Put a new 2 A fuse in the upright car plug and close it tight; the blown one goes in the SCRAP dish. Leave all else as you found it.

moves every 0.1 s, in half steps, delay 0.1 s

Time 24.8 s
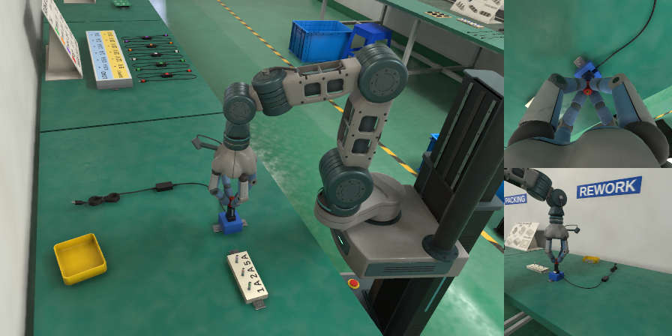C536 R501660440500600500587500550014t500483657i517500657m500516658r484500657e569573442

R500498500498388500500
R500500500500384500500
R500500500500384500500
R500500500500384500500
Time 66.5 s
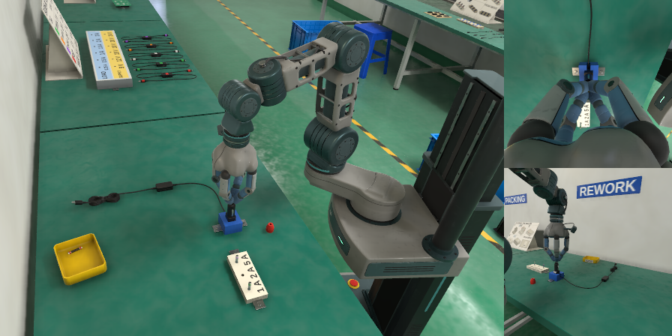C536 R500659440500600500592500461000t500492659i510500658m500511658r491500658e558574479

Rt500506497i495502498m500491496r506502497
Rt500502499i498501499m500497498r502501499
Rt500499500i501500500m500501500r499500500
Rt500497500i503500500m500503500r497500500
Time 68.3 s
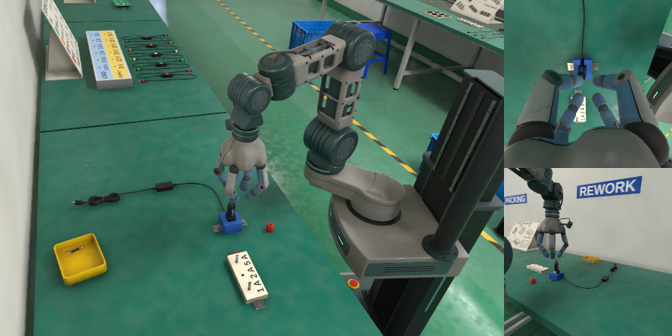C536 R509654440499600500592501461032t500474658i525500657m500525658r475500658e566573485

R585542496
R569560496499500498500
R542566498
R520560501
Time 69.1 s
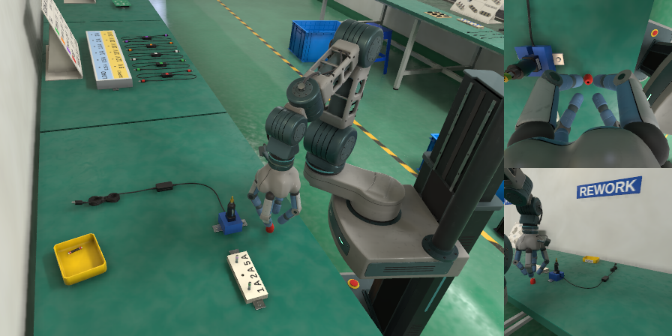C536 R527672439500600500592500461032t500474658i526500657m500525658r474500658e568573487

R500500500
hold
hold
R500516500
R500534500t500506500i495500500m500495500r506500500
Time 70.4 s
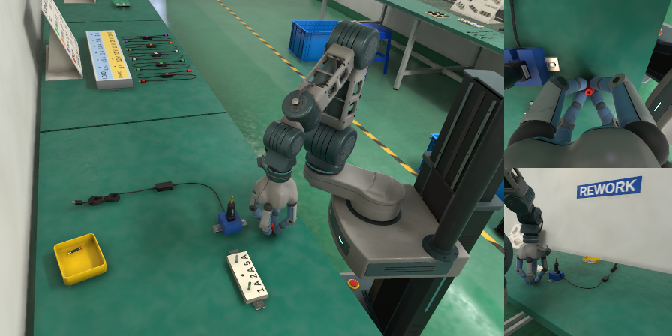C536 R527680439500600500592500461016t500484659i519500658m500518659r484500659e565573484

hold
Rt500505498i492500497m500491497r507500497
Rt500505498r507500497
R500494500i492500496m500491496r508500496
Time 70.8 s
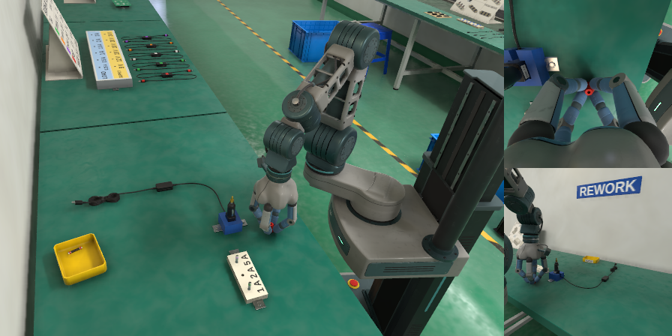C536 R527680439500600500592500461014t500485657i518500657m500517657r485500657e565573484

R500482500t500506497
R500466500m500490495
R500448500
R498426500500492500500i491500496r509500495
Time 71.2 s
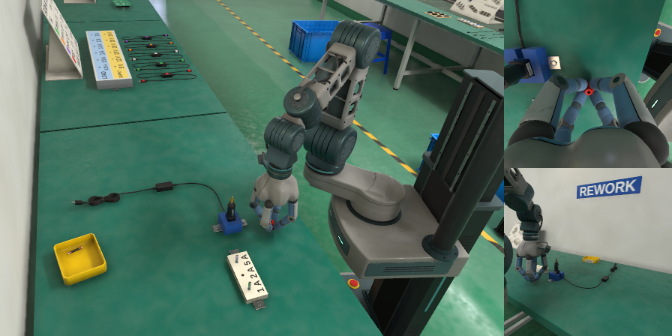C536 R527676439500600500592500461014t500485657i517500657m500517658r485500658e567573486

R496408501500478500500t500507497i490500495m500489494r510500495e519500533
R479404501502466500500m500488494
R452416503502460500500
R424442498500458498500
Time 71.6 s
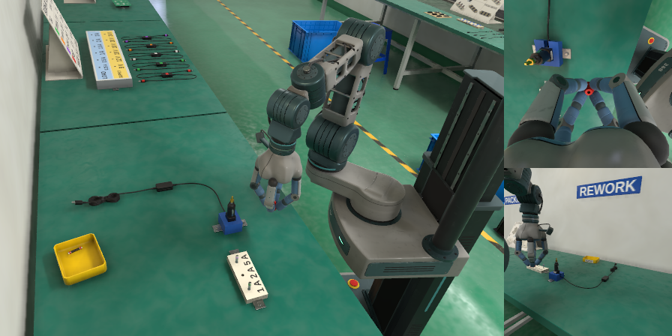C536 R524656439499600500597501477013t500485657i517500657m500517657r485500657e571573491

R405474502500458498500
R402500506502466500500
R417518503502480500500
R444524501500490502500
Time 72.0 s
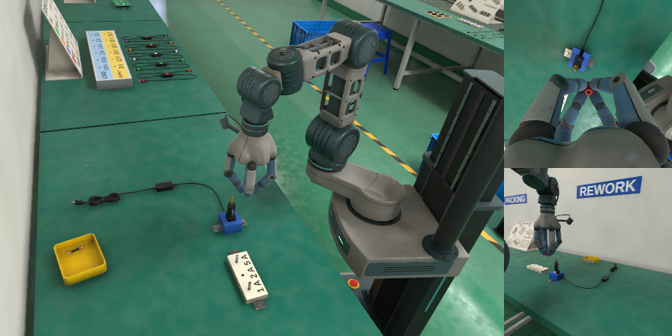C536 R508651440501600500600499502013t500485657i517500657m500517657r485500657e563573484

R473526500
R494520501
R500512500
hold
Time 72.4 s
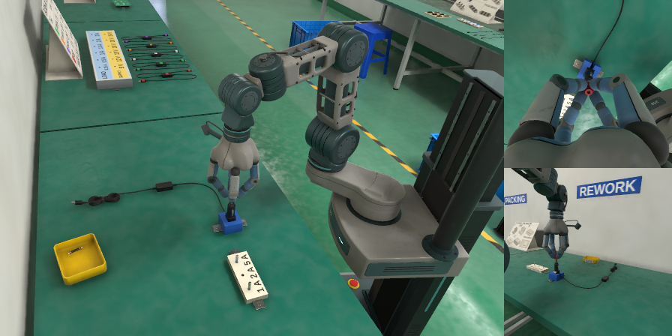C536 R501656440500600500600500506013t500485657i517500657m500517657r485500657e558574480

R500500500
hold
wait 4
R500502500
R502504500
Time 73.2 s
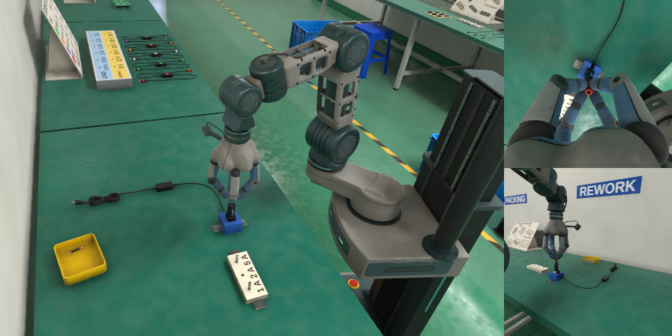C536 R500656440500600500600500506013t500485657i517500657m500517657r485500657e558574481

R502508500
R500508502
R500510502
R500510500
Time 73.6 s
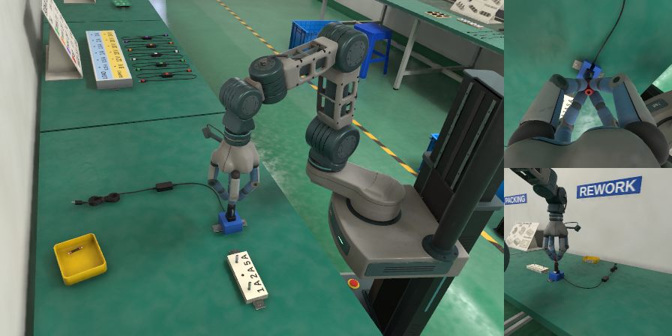C536 R501658440500600500600500506013t500485657i517500657m500517657r485500657e558574480

R500510500
R500508500
R500508500m501489494
R500508500m501489494
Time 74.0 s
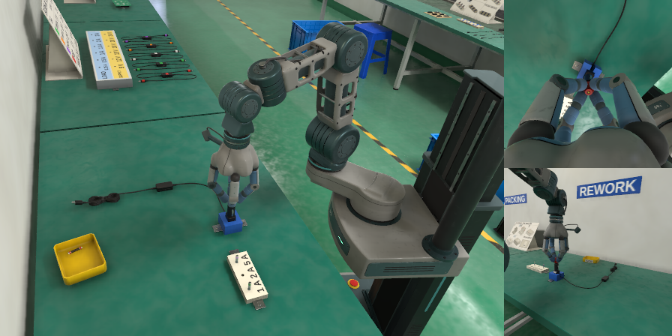C536 R501660440500600500600500506013t500485657i517500657m500517657r485500657e557574480

R500504500m501489495
R500500500i490500495m501489495
Rm501489495
Rm501488494
Rm501488494
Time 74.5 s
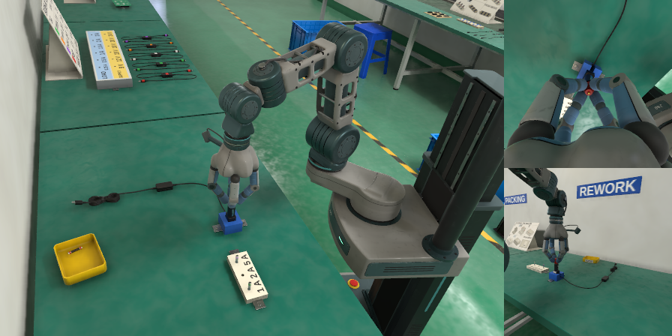C536 R501660440500600500600500506013t500485657i517500657m500517657r485500657e557574480

Rm501488494
Rm501489495
Rm502489495
R500500500500518500500t500510495i486500493m502484492r514500493
R500502500500564500500t500513493i480500489m501479488r520500489
R500502500500604500500t500514493m501478488
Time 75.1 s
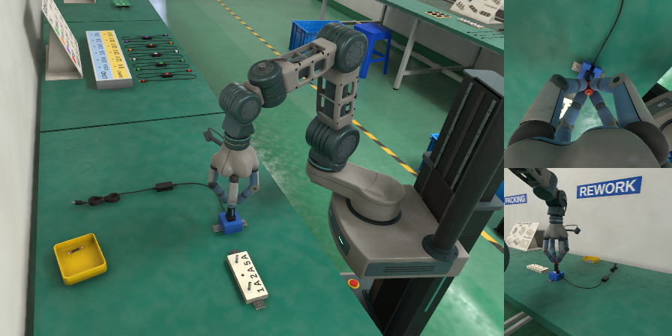C536 R501660440500600500600500495013t500485657i517500657m500517657r485500657e557574480

R500502500500620498500m502479488
R500502502500624498500m502479488
R500502500500624500500m502479488
R500502500500622500500m502479488r520500488
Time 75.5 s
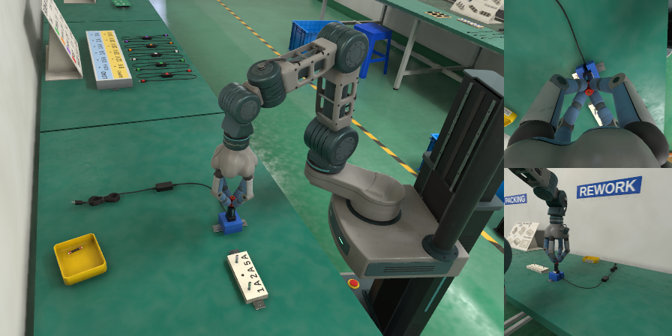C536 R500661440500600500561500421012t500486657i517500657m500517657r485500657e557574479

R500502500500622500500m502479488
R500502500500622500500m502479488
R500502500500622500500m502479488
R500502500498622500500m502479488
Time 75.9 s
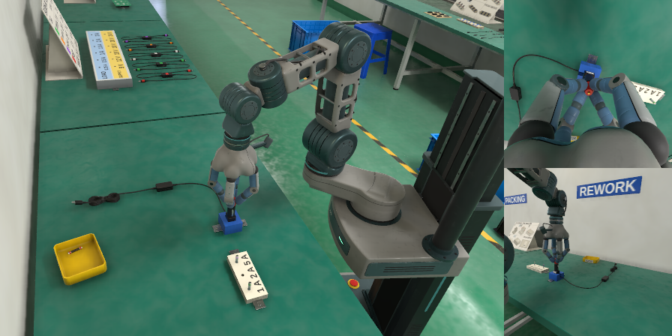C536 R501661441500600500466500406012t500486657i517500657m500517657r486500657e559573477

R500502500498622500500m502479488
R502502500500622500500m502479488e500500498
R500502498500624500500m502479488
R500502500500624500500m502479488
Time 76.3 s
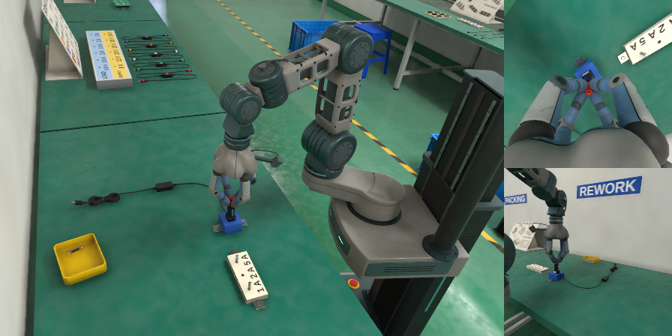C536 R501661441500600500405500468012t500486657i517500657m500517657r486500657e559573477

R500502498498622500500i480501489m502479488r519501489
R500502498498622500500i480501489m502479488r519501489
R500502500500622500500i480501489m502479488
R500502500500622500500i480501489m502479488
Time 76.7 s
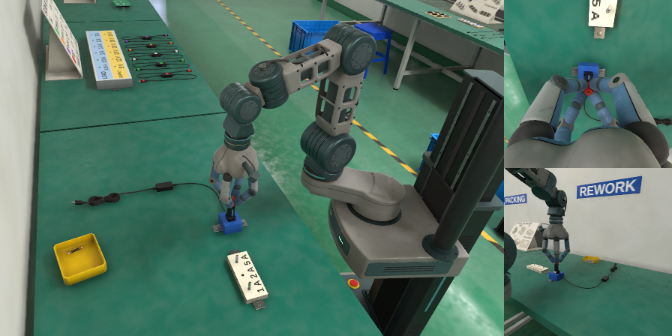C536 R501661440500600500411500545012t500486657i517500657m500517657r485500657e560573475

R500502500500622500500i480501489m502479488
R500502500500624500500i480501489m502479488
R499502498500624500500i480501489m502479488r519501489
R499502498500604500500t500508496i488500494m501487494r512500494e505500489
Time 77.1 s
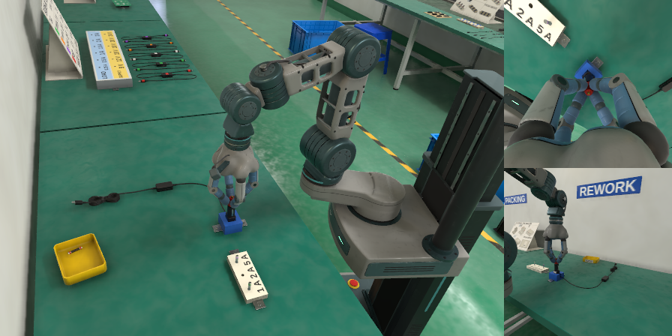C536 R501661440500600500479500598012t500486657i517500657m500517657r485500657e562573471

R500502500500558500500t500501499i498500499m500498499r502500499
Rt500498500i502500500m500502500r498500500
Rt500496500i504500500m500504500r496500500
Rt500491500i508500500m500508500r492500500
